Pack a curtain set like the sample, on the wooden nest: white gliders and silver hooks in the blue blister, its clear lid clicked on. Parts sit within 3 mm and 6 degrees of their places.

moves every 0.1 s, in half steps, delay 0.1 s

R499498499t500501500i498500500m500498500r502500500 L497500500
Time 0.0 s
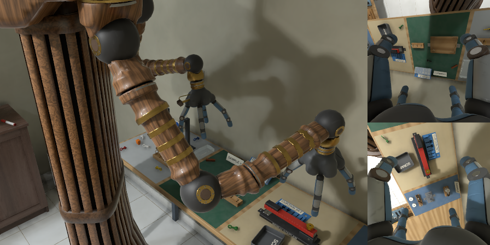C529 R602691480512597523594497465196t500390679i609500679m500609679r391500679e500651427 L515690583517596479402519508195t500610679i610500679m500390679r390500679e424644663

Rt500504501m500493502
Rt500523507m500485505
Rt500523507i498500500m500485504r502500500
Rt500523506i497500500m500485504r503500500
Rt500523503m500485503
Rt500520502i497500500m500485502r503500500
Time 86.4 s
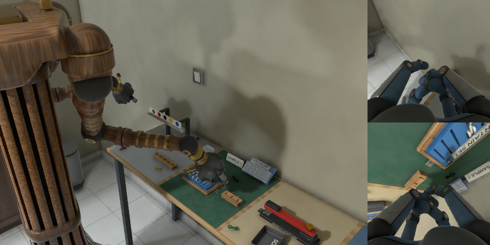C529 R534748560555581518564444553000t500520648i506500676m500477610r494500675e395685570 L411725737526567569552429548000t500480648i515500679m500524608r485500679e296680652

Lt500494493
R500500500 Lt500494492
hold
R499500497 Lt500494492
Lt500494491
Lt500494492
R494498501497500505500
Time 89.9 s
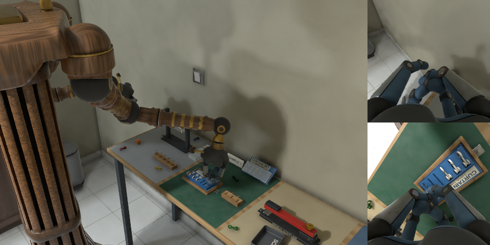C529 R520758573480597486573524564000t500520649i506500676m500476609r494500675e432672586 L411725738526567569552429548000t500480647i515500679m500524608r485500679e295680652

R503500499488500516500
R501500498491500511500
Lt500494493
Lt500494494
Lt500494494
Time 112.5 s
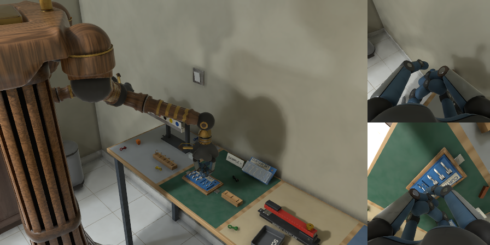C529 R514753580498600498576502565000t500520648i506499676m500477608r495500675e416655598 L411725738526567569552430548000t500480647i515500679m500524606r485500679e295680652

hold
R500498496 Lt500494492
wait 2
Lt500495492
R499500497 Lt500495493
hold
R501502498497500505500 Lt500495494
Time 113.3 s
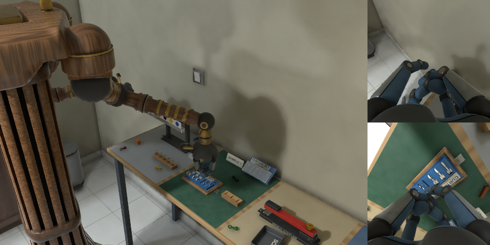C529 R514753580498600498576502565000t500520649i506499676m500476607r495500675e416656598 L411725738526567569552430548000t500479646i515500679m500524606r485500679e295680652

R501506498494500513500 Lt500495495
R504512498493502515500
R504516498493502515500
R501516498495502511500 Lt500494492
R498510499 Lt500495492
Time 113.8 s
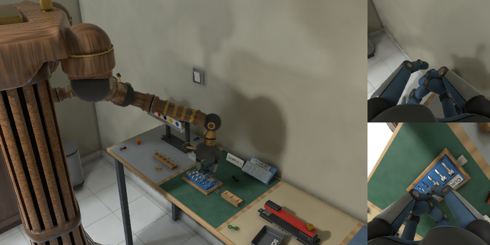C529 R514757580486599493576516563000t500520648i506499676m500476608r495500675e425656597 L412725738526567569552430548000t500479646i515500679m500524606r485500679e295680652

R498504496498500503500
R499502497494500510500 Lt500495492
R501500498489500514500 Lt500495493
R501500498489500514500 Lt500495494
R501500498491500511500
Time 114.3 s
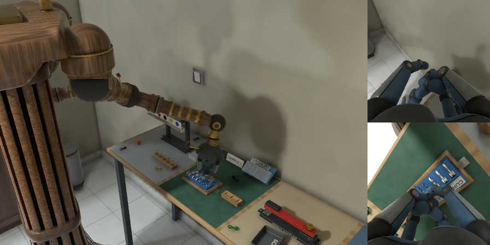C529 R514758580477596485574527562000t500520649i506499676m500476607r495500675e432657596 L411725738526567569552430548000t500479645i515500679m500524605r485500679e295680652

Lt500495495
Lt500495495
Lt500495495
Lt500494494
Lt500494492
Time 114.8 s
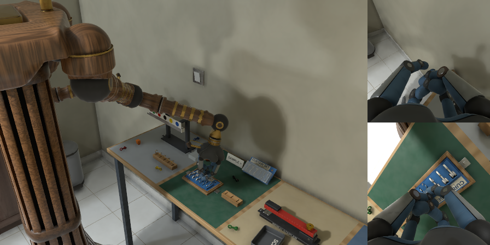C529 R514757580475595483573530561000t500520648i506499676m500476608r495500675e433657596 L411725738526567569552430548000t500479647i515500679m500524606r485500679e295680652

Lt500495492
Rt500506492i506500501r493500502
Rr494500501 Lt500495492
Ri506500501r494500501 Lt500495493
Rt500506493i508500502r492500503 Lt500495494
Rt500506494i504500502m500499504r494500503
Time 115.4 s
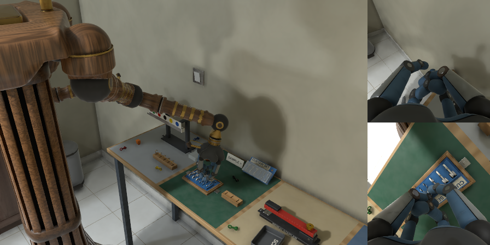C529 R514757580475595483573530561000t500520648i512499677m500476607r488500677e433657596 L411725738526567569552430548000t500479645i515500679m500524605r485500679e295680652

Rt500506493r497500502 Lt500495495
Rt500506492r499500501
Rr499501501
Rr500501500 Lt500494492
Rt500506492r500501500 Lt500495492
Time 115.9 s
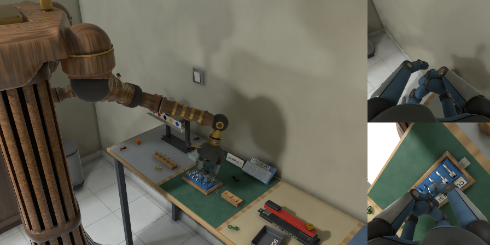C529 R514757580475595483573530561000t500520647i515499678m500476607r485500679e433657596 L411725738526567569552430548000t500479646i515500679m500524606r485500679e295680652

Rr501501500
Rr501500500 Lt500495492
Rt500506493 Lt500495493
R499488497t500506494 Lt500495494
R499468497t500506494e498480511
R498452499e497472515 Lt500495495
R498448499t500506492r499500500 Lt500495495
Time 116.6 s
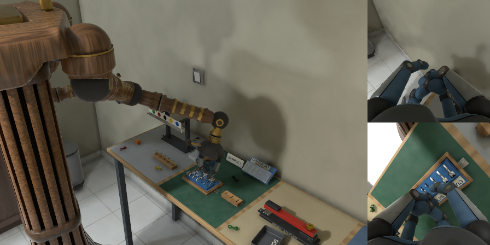C529 R514751580475595484573530561000t500520648i515499678m500477608r486500679e432653598 L412725738526567569552430548000t500479646i515500679m500525605r485500679e295680652

R499460497m500498503 Lt500495495
R499482497
R499496497t500506492i500501501 Lt500494492
Lt500495492
hold
Rt500483519i506500501r494500501 Lt500495492
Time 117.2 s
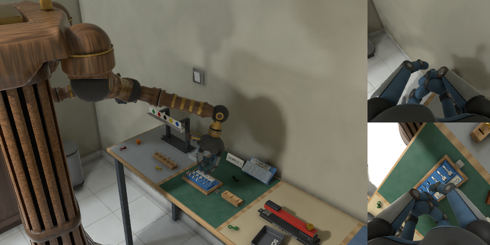C529 R514746580475595483573530561000t500520647i515500679m500476607r485500679e432651599 L412725738526567569552430548000t500479645i515500679m500524606r485500679e295680652

Rt500491506 Lt500495493
Rt500491504i506500500m500499504r494500500 Lt500495494
Rt500491504i506500500m500499503r494500500
Rt500491504i506500500r494500500 Lt500495495
Rt500491504i506500500m500500502r493500500 Lt500495495
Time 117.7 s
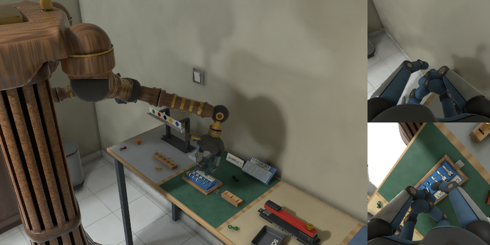C529 R514746580475595483573530561000t500506659i522500679m500474612r478500679e432651599 L411725738526567569552430548000t500479646i515500679m500524605r485500679e295680652

Rt500491504i508500501m500500501r492500501 Lt500495495
Rt500491504i509500502r491500502
Rt500491503i510500502r490500502 Lt500494492
Rt500491503i510500502r490500502 Lt500495492
Rt500491502i509500501r490500501
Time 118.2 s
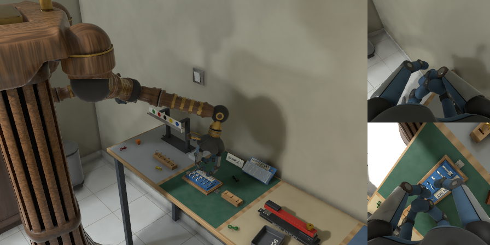C529 R514746580475595483573530561000t500492664i534500681m500474613r465500681e432651599 L411725738526567569552430548000t500479646i515500679m500524606r485500679e295680652

Rt500490502i510500501r490500501 Lt500495492
Rt500481510i510500501r490500501 Lt500495493
R501498503502504501500t500475513i510500501r489500501 Lt500495494
R501494513503514502500t500478511i510500501r489500501
R506490532505530503500i510500501r489500501 Lt500495495
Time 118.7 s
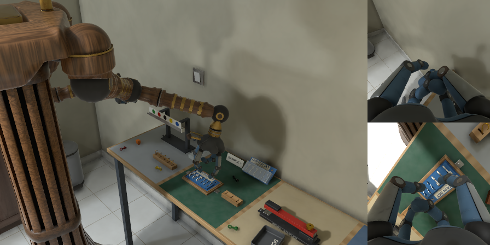C529 R514746581474595485575530559000t500466676i548500683m500474613r450500683e433650600 L411725738526567569552430548000t500479646i515500679m500524605r485500679e295680652

R509488556508548505500t500495501i510500500r489500500 Lt500495495
R511492571511562509500i510500500r490500500e557450511
R511500579511568512500i510500499r490500499e562450507 Lt500495492
R512506581511570516500i510500499r490500499e565460499
R511510583509570523500i510500499r490500499e569470492
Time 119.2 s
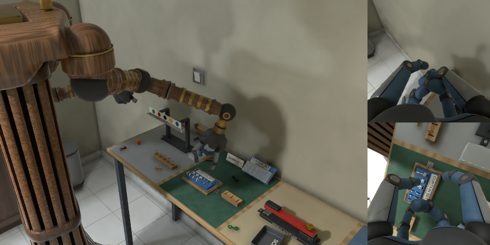C529 R516745600464593509593534516000t500458679i563500683m500474613r435500683e448638601 L412725738526567569552430548000t500479646i515500679m500524606r485500679e295680651

R513512584509568527500i511500499r489500499e571476486 Lt500495493
R513514584508566529500i511500499r489500499e571482482
R511516583506564532500i511500498r489500498 Lt500495494
R510516580505562537500i510500498r490500498
R507520574506554535500i510500498r490500498 Lt500495495
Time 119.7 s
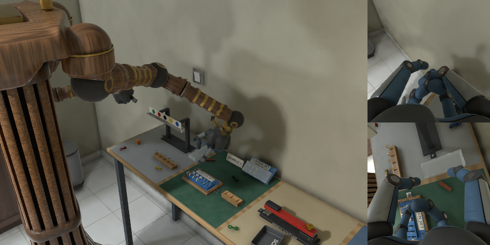C529 R520749626455580540571559463000t500458679i579500681m500474613r419500681e467635596 L412725738526567569552430548000t500479645i515500679m500524605r485500679e295680651

R502526563505544529500i510500498r492500498 Lt500495495
R495528544504528519500e521534475 Lt500495495
R492522523502514508500i504500499e501534487
R492514509e494524494 Lt500495492
R493508500
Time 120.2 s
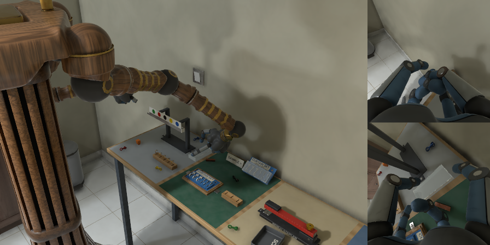C529 R520755640453570554545572447000t500458679i590500679m500474613r410500679e471641591 L412725738526567569552430548000t500479647i515500679m500524606r485500679e295680651

R497502498
Rt500502498 L499498497t500495492
Rt500502498 Lt500495493
Lt500495494
Rt500501498
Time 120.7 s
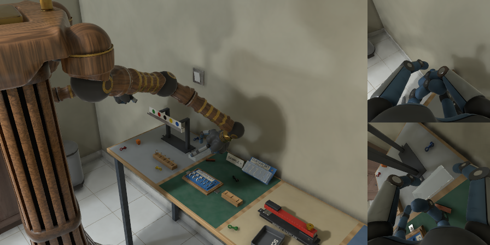C529 R520755640454570555545572447000t500460676i590500679m500474613r410500679e471642591 L411725738526567569552430548000t500479646i515500679m500524605r485500679e295680651

Rt500502498 Lt500495495
Rt500502498 Lt500495495
Rt500503498 Lt500495495
Rt500503498
Rt500503498 Lt500495492
Rt500502498
Rt500502498
R497500498t500499500 Lt500495492
R493506503t500499499 Lt500495493
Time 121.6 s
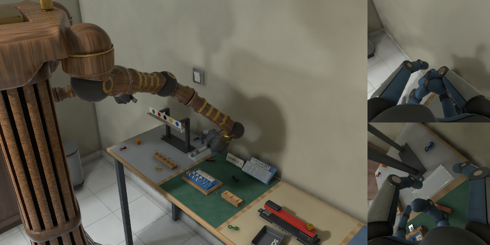C529 R519756640454570555545572447000t500465672i590500679m500474613r410500679e471642591 L411725738526567569552430548000t500479645i515500679m500524605r485500679e295680651

R491514506502498501500 Lt500495494
R489520510
R487522509t500501499 Lt500495495
R487518509 Lt500495495
R490516508t500501499 Lt500495495
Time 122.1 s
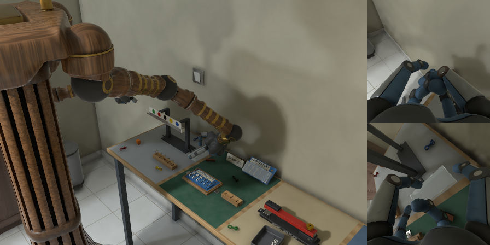C529 R517761643453569554545572448000t500465671i590500679m500474613r410500679e471646589 L411725738526567569552430548000t500479647i515500679m500524605r485500679e295680651

R492512505t500501499
R496506502 Lt500495492
Rt500501499
hold
Rt500501499 Lt500495493
Rt500501499
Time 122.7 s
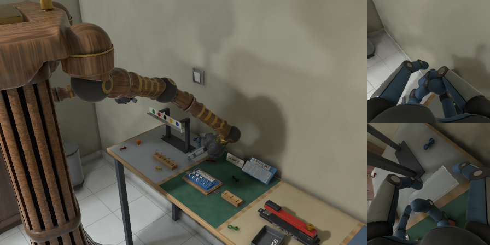C529 R516763644453569555545572448000t500467669i590500679m500474613r410500679e471648588 L411725738526567569552430548000t500479645i515500679m500524605r485500679e295680651

Ri494500501r506500501
Rt500501499 Lt500495494
Ri494500501r506500501 Lt500495495
Rt500501499i494500500r506500500 Lt500495495
Ri494500500r506500500 Lt500495495
Rt500501499i494500500r506500500
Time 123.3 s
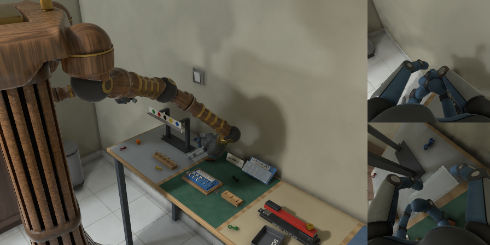C529 R516763644453569555545572448000t500468668i581500680m500474613r418500680e471648588 L411725738526567569552430548000t500479647i515500679m500524606r485500679e295680651

Rt500501500i494500500r506500500 Lt500495492
Rt500500503r506499500
Ri494499500
Rt500499503r506499500 Lt500495493
Rt500497503i494499500
Rt500496503 Lt500495494
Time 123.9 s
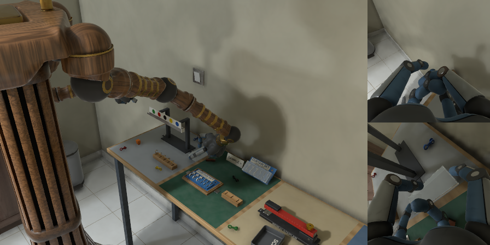C529 R516763644453569555545572448000t500468671i580500679m500474613r420499679e471648588 L411725738526567569552430548000t500479645i515500679m500524605r485500679e295680651

hold
R498494496 Lt500495495
R499488494498500499500 Lt500495495
R498480485497508498500 Lt500495495
R494474468492522497500
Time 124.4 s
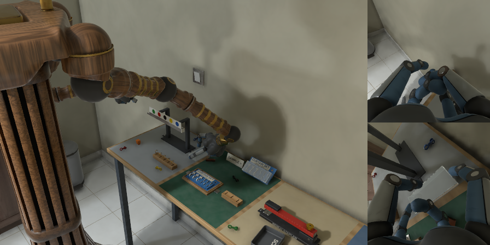C529 R516762644454570554545571447000t500465674i579499679m500474613r421499679e468645591 L411725738526567569552430548000t500479647i515500679m500524605r485500679e295680651

R489474450488532497500 Lt500495492
R487476439486540496500e424466544 Lt500495493
R487478432486546496500e423472539 Lt500495492
R492482445491536496500 Lt500495492
R496492473496516500500 Lt500495493
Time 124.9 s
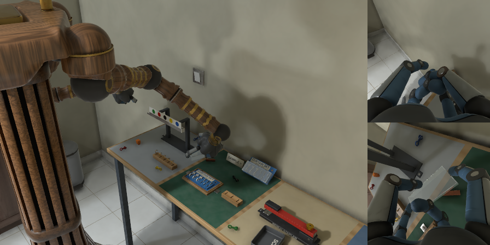C529 R514755629477577559525563427000t500465674i579499679m500474613r421499679e450634602 L411725738526567569552429548000t500479645i515500679m500524605r485500679e295680651

R500500493
Lt500495495
hold
R494490480498514499500 Lt500495495
R487478442493542496500e444476521
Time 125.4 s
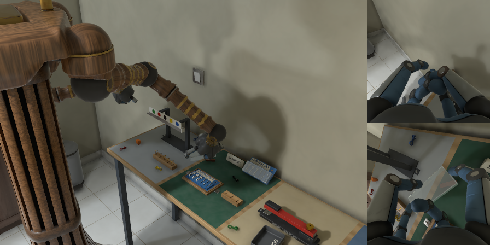C529 R514755627480578559521562425000t500465674i579499679m500474613r421499679e449633603 L412725738526567569552430548000t500479646i515500679m500524605r485500679e295680652

R483472415494560494500e416478524 Lt500495492
R480470409497566493500e413488518
R484472407502568494500e416490513
R484474407504568493500e419494508 Lt500495493
R486482408510568492500e406518499
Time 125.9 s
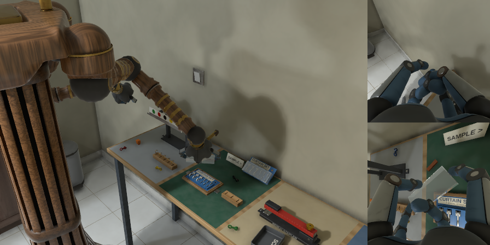C529 R511747605519579558478561424000t500465674i579499679m500474613r421499679e426629608 L411725738526567569552429548000t500479645i515500679m500524605r485500679e295680652

R486494410513566491500e405538489 Lt500495494
R487508416515558491500e415548481
R488524433515544491500e436552478 Lt500495495
R492532452509530494500e449550477 Lt500495495
R498530477504514498500e458540480 Lt500495496
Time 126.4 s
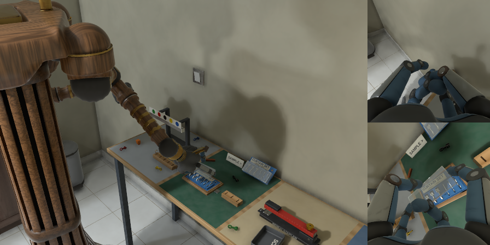C529 R508749583552570548449571452000t500465674i579499679m500474613r421499679e406641603 L411725738526567569552430548000t500479647i515500679m500525605r485500679e295680652

R500520493501504498500e476526485 Lt500495494
Lt500495492
Lt500495493
R497500498 Lt500495492
hold
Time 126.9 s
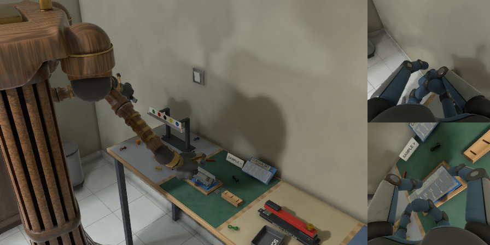C529 R509752582555569547448572455000t500465674i579499679m500474613r421499679e403645601 L411725738526567569552430548000t500479646i515500679m500524605r485500679e296680652

hold
Lt500495494
hold
Lt500495495
R500500496504500498500 Lt500495495
R500506493509500497500
R499512490510500495500e494534484 Lt500495492
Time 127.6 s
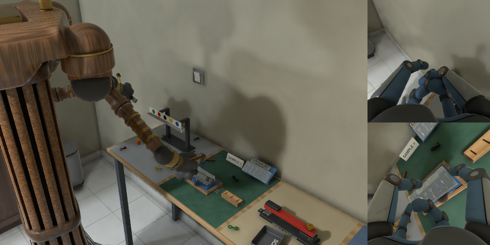C529 R508753582555568548448573456000t500465674i579499679m500474613r421499679e403647600 L411725738526567569552430548000t500479647i515500679m500524606r485500679e296680652

R499514490510500495500e482542476 Lt500495493
R497514493508498495500e477538476 Lt500495492
R498512496e485524483
R499510497e491512492
Re495504497 Lt500495494
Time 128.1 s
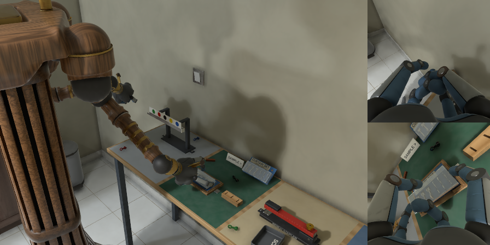C529 R508757581557563553451578460000t500465674i580499679m500474613r420499679e399656595 L411725738526567569552430548000t500479645i515500679m500524605r485500679e296680652

R499500502
R500498504 Lt500495495
R501500506 Lt500495495
R501500503499500502500
R500502500495502504500 Lt500495492
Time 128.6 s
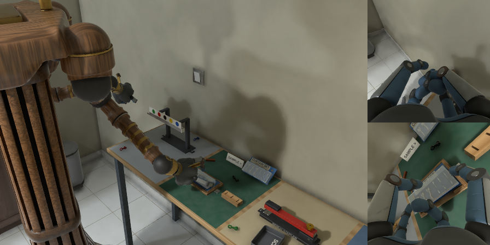C529 R509757582557563553451578460000t500465674i580499679m500474613r419499679e399655595 L411725738526567569552430548000t500479647i515500679m500524606r485500679e296680652

R502506501488502507500 Lt500495493
R502508501487500506500 Lt500495492
R501504498492500505500
R498502496
R497502493500500500500 Lt500495494
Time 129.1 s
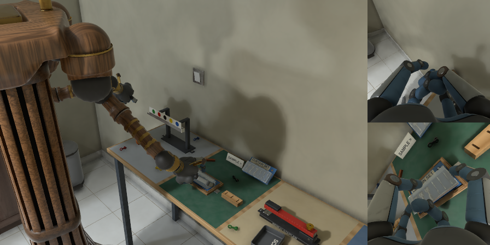C529 R509759582554570547447572455000t500465674i580499679m500474613r419499679e401651598 L411725738526567569552430548000t500479645i515500679m500524605r485500679e296680652

R497500493
Lt500495495
Lt500495495
hold
Lt500495492
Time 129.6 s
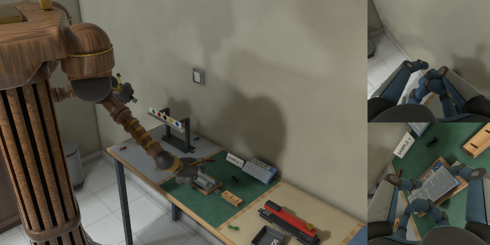C529 R508759582554569547447572455000t500465674i580499679m500474613r419499679e400652597 L411725738526567569552430548000t500479646i515500679m500524606r485500679e296680652

Lt500495493
Lt500495492
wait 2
Rt500497502i506500499r494500499 Lt500495494
hold
Rt500497502r494500499 Lt500495495
Rt500497502i504500500r496500500 Lt500495495
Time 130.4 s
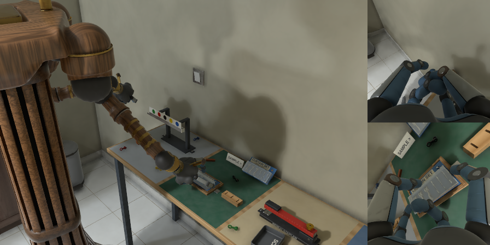C529 R508759582554569547447572455000t500462676i585499679m500474613r414499678e400652598 L411725738526567569552430548000t500479646i515500679m500525605r485500679e296680652

Rt500497502 Lt500495496
Rt500497502 Lt500495494
Rt500498502i502501500r498501500 Lt500495492
Ri502501500 Lt500495493
Rt500502499 Lt500495493
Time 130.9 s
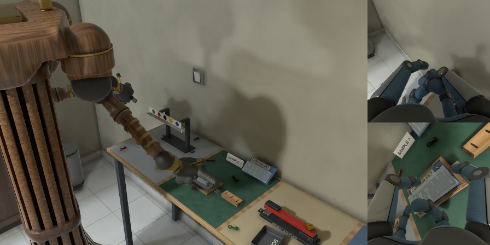C529 R508759582554570547447572455000t500458679i588500679m500474613r411500679e400652598 L411725738526567569552430548000t500479646i515500679m500524605r485500679e296680652

Rt500499499 Lt500495492
Rt500497500i501500500 Lt500495493
Rt500497500 Lm500501505
R499496497t500503498
R499484497499500502500 Lt500495495
R500472500497500505500t500504498 Lt500495495
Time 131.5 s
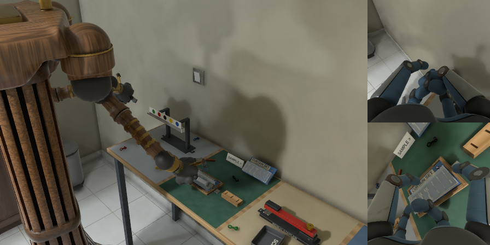C529 R508759582554570547447572454000t500458677i589500679m500474613r411500679e400651598 L411725738526567569552430548000t500479646i515500679m500525605r485500679e296680652

R503466502488500516500t500503498
R505464503477500525500t500503498 Lt500495492
R507470500474500529500t500502498e555410540 Lt500495493
R507478500478500526500t500502498 Lt500495493
R504486498486500515500t500502498 Lt500495493
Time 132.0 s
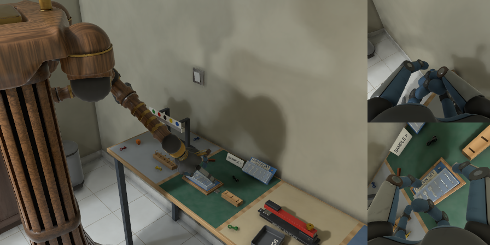C529 R509751582540585534436553444000t500463674i589500679m500474613r411500679e412631607 L411725738526567569552430548000t500479645i515500679m500524605r485500679e296680652

R502492497494500506500t500502497
Rt500503497 Lt500495494
hold
Rt500503498 Lt500495495
Rt500510500i494501503m500501509r506500504 Lt500495495
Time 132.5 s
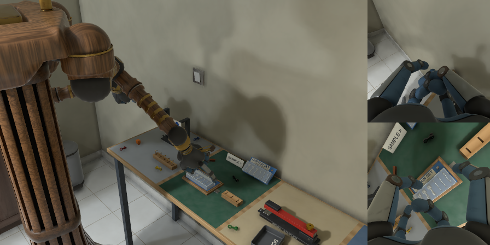C529 R509750582536588531433547442000t500467670i589500679m500474613r411500679e414629608 L411725738526567569552429548000t500479646i515500679m500525605r485500679e295680652

Rt500527503i478502509m500511541r518501508
Rt500546498i459504511m499531563r544502511 Lt500495492
Rt500549490i452504508m499546560r552503507 Lt500495493
Rt500540484i460503503m499540539r539502503 Lt500495493
Rt500548472m499535526 Lt500495493
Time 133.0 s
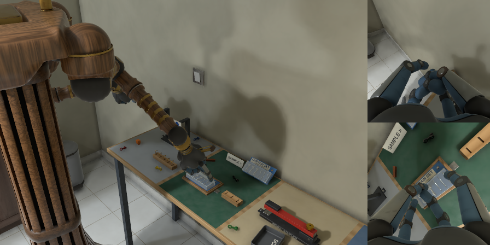C529 R509750582536588531433547442000t500489684i550504691m499499672r452503691e414629608 L411725738526567569552430548000t500479646i515500679m500524605r485500679e295680652

Rt500533479i489501499m500515507r508500499
Rt500506495i493500496m501499496r506500497
Rt500494503i492498484m501497484r508499484 Lt500495494
Rt500489506i495496462m501502463r505498462 Lt500495495
Rt500483510i506495451m501508452r496497450 Lt500495495
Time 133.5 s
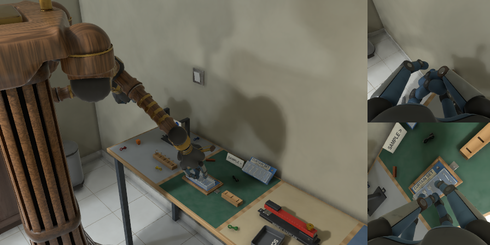C529 R509750582536588531433547442000t500520666i524504681m499528681r474503680e414629608 L411725738526567569552430548000t500479646i515500679m500525605r485500679e295680652

Rt500486508i512497460m501503458r493498461
Rt500486508m501506476r491499483 Lt500495492
Rr494500497
Ri502500497m500503497r496500496
R498500499 Lt500495493
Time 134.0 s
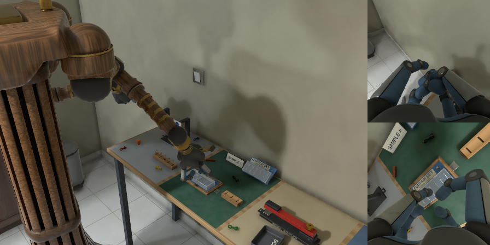C529 R509750582536588531433547442016t500500678i534500634m500535634r467500636e414629608 L411725738526567569552430548000t500479645i515500679m500524605r485500679e295680652

R499508497
R499518497t500501500 Lt500495494
R499524497m500499499
R498526496 Lt500495495
R498526496 Lt500495495
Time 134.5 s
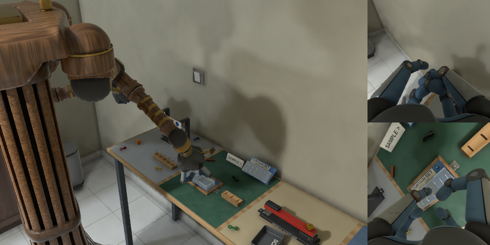C529 R509754582535588531433547442016t500500678i534500632m500535632r466500632e414632607 L411725738526567569552430548000t500479646i515500679m500525605r485500679e295680652

R499522497 Lt500495496
R498524496t500501500 Lt500495495
R498530496 Lt500495492
R499530497 Lt500495493
Rt500501500 Lt500495493
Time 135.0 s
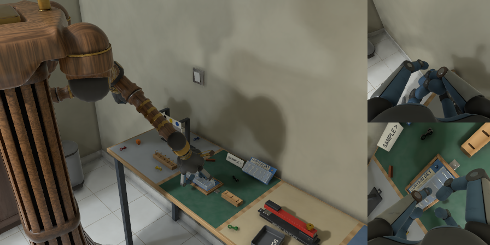C529 R509756582537587532434549443015t500499679i534500632m500534632r466500632e414634606 L411725737526567569552429548000t500479646i515500679m500524605r485500679e296680652

Lt500495492
Lt500495493
hold
Rt500499500
Lt500495495
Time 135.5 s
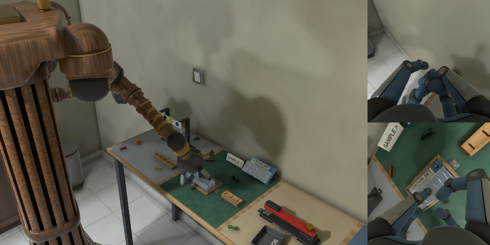C529 R509756582537587532434549443015t500500679i534500632m500534632r466500632e414634606 L411725737526567569552429548000t500479646i515500679m500525605r485500679e296680652

R501522498 Lt500495495
R501516498t500501499
R503510499 Lt500495492
R500506500 Lt500495493
R498504499 Lt500495493
